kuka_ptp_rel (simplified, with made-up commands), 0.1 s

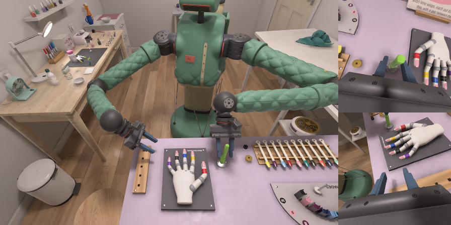R joints 69 42 -60 99 -72 74 -45, 799 -86 72, -8 70 -71, 99 11 0, 45. L joints 88 51 -85 122 -129 89 84, 774 216 77, 61 16 -78, 25 -97 0, 36. Torso joints 452. Base. Camera 1156 131 675, -67 -24 -71, -27 96 -7

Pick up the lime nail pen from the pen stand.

L: PTP_REL {A1 -0.01, A2 0.04, A3 0.02, A4 -0.07, A5 0.05, A6 -0.14, A7 -0.20}
